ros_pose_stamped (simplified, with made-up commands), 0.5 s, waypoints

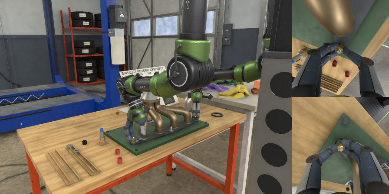R 405 -212 45, -6 9 -99, -65 75 11, 7, tips 0 -13 144, 12 10 145, -12 11 146. L 397 205 45, 19 3 -98, -95 -23 -19, 7, tips 0 12 144, 12 -13 147, -12 -12 146. Base. Camera -311 693 453, 76 -60 -25, -62 -78 -1
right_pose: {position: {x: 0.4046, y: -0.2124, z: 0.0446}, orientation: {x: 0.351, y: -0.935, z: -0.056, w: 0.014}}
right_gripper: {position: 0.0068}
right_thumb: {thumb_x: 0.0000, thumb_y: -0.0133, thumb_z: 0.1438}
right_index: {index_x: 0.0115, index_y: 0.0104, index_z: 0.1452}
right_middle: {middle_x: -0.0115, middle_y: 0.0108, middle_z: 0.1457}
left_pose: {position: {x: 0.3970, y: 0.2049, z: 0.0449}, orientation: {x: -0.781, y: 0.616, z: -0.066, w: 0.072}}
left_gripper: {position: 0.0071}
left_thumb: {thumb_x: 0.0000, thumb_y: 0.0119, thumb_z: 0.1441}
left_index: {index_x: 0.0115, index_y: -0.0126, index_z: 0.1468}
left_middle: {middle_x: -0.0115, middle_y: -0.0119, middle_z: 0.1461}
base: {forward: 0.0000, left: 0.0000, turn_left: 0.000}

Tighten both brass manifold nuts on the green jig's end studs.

right_pose: {position: {x: 0.4012, y: -0.2133, z: 0.0460}, orientation: {x: -0.198, y: -0.978, z: -0.071, w: -0.018}}
right_gripper: {position: 0.0000}
right_thumb: {thumb_x: 0.0000, thumb_y: 0.0133, thumb_z: 0.1281}
right_index: {index_x: 0.0115, index_y: -0.0100, index_z: 0.1350}
right_middle: {middle_x: -0.0115, middle_y: -0.0109, middle_z: 0.1346}
left_pose: {position: {x: 0.4001, y: 0.2084, z: 0.0458}, orientation: {x: -0.260, y: 0.962, z: -0.079, w: 0.020}}
left_gripper: {position: 0.0000}
left_thumb: {thumb_x: 0.0000, thumb_y: -0.0143, thumb_z: 0.1288}
left_index: {index_x: 0.0115, index_y: 0.0119, index_z: 0.1342}
left_middle: {middle_x: -0.0115, middle_y: 0.0096, middle_z: 0.1356}
base: {forward: 0.0001, left: 0.0002, turn_left: 0.000}
